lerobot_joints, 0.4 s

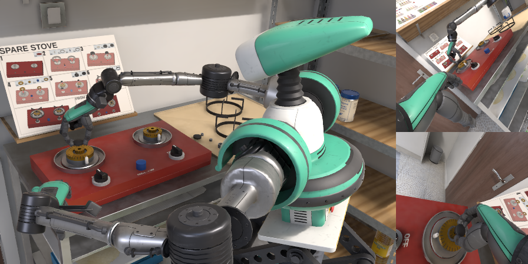R joints 104 1 -87 51 77 -58 21, 679 102 132, 2 -1 -100, 84 54 1, 25, tips 15 26 124, 24 65 125, 6 66 125, -10 43 56, -22 42 51. L joints 55 99 -53 99 155 -53 -81, 478 382 120, 23 -32 -92, -52 76 -39, 90, tips 15 6 125, 21 -99 126, 4 -99 125, -12 -100 122, -28 -99 104. Torso joints 180. Base. Camera -115 938 729, 38 -81 -44, -89 -44 5
{"right_j1.pos": 104.5, "right_j2.pos": 1.1, "right_j3.pos": -87.4, "right_j4.pos": 51.1, "right_j5.pos": 76.6, "right_j6.pos": -58.1, "right_j7.pos": 20.6, "right_grip.pos": 26, "right_thumb_x.pos": 15.1, "right_thumb_y.pos": 26.2, "right_thumb_z.pos": 124.3, "right_index_x.pos": 23.8, "right_index_y.pos": 65.4, "right_index_z.pos": 124.9, "right_middle_x.pos": 5.7, "right_middle_y.pos": 66.1, "right_middle_z.pos": 125.0, "right_ring_x.pos": -10.0, "right_ring_y.pos": 43.2, "right_ring_z.pos": 56.1, "right_little_x.pos": -21.9, "right_little_y.pos": 41.7, "right_little_z.pos": 51.0, "left_j1.pos": 55.0, "left_j2.pos": 98.7, "left_j3.pos": -53.4, "left_j4.pos": 99.0, "left_j5.pos": 155.3, "left_j6.pos": -52.7, "left_j7.pos": -80.9, "left_grip.pos": 94, "left_thumb_x.pos": 15.4, "left_thumb_y.pos": 5.8, "left_thumb_z.pos": 124.8, "left_index_x.pos": 21.0, "left_index_y.pos": -99.5, "left_index_z.pos": 125.7, "left_middle_x.pos": 4.1, "left_middle_y.pos": -98.8, "left_middle_z.pos": 125.2, "left_ring_x.pos": -12.4, "left_ring_y.pos": -99.9, "left_ring_z.pos": 121.6, "left_little_x.pos": -28.0, "left_little_y.pos": -99.3, "left_little_z.pos": 104.4, "t1.pos": 179.6, "forward.pos": 0.0, "left.pos": 0.0, "turn_left.pos": 0.0}

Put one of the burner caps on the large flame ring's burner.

{"right_j1.pos": 103.5, "right_j2.pos": 1.7, "right_j3.pos": -87.8, "right_j4.pos": 52.3, "right_j5.pos": 75.7, "right_j6.pos": -57.3, "right_j7.pos": 21.4, "right_grip.pos": 10, "right_thumb_x.pos": 16.2, "right_thumb_y.pos": 42.2, "right_thumb_z.pos": 120.3, "right_index_x.pos": 22.7, "right_index_y.pos": 58.8, "right_index_z.pos": 123.0, "right_middle_x.pos": 6.0, "right_middle_y.pos": 58.1, "right_middle_z.pos": 122.1, "right_ring_x.pos": -10.3, "right_ring_y.pos": 42.7, "right_ring_z.pos": 55.7, "right_little_x.pos": -21.2, "right_little_y.pos": 40.8, "right_little_z.pos": 51.7, "left_j1.pos": 55.0, "left_j2.pos": 98.7, "left_j3.pos": -53.4, "left_j4.pos": 99.0, "left_j5.pos": 155.3, "left_j6.pos": -52.7, "left_j7.pos": -80.9, "left_grip.pos": 94, "left_thumb_x.pos": 15.4, "left_thumb_y.pos": 5.9, "left_thumb_z.pos": 124.9, "left_index_x.pos": 21.0, "left_index_y.pos": -99.6, "left_index_z.pos": 125.6, "left_middle_x.pos": 4.1, "left_middle_y.pos": -99.0, "left_middle_z.pos": 125.2, "left_ring_x.pos": -12.4, "left_ring_y.pos": -99.7, "left_ring_z.pos": 121.6, "left_little_x.pos": -28.1, "left_little_y.pos": -99.9, "left_little_z.pos": 104.7, "t1.pos": 179.6, "forward.pos": 0.1, "left.pos": 0.0, "turn_left.pos": 0.0}
